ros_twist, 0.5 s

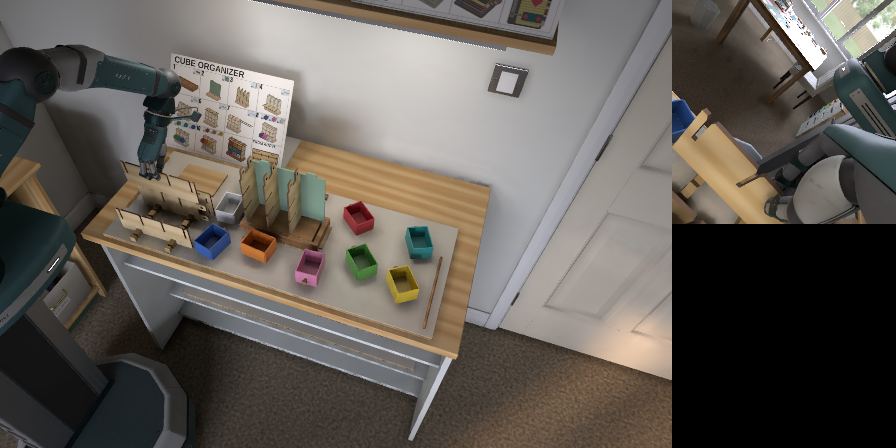R 141 477 196, -12 0 -99, 0 -100 0, 0, tips 15 40 124, 21 55 125, 4 55 125. Base. Camera 873 -259 1108, -19 62 -76, 94 33 3

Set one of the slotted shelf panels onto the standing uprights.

twist: {linear: {x: 0.000, y: 0.000, z: 0.000}, angular: {x: 0.00, y: 0.00, z: 0.00}}
gripper: {position: 0.000}
thumb: {thumb_x: 0.000, thumb_y: 0.000, thumb_z: 0.000}
index: {index_x: 0.000, index_y: 0.000, index_z: 0.000}
middle: {middle_x: 0.000, middle_y: 0.000, middle_z: 0.000}
cmd_vel: {linear: {x: 0.057, y: 0.000}, angular: {z: 0.001}}
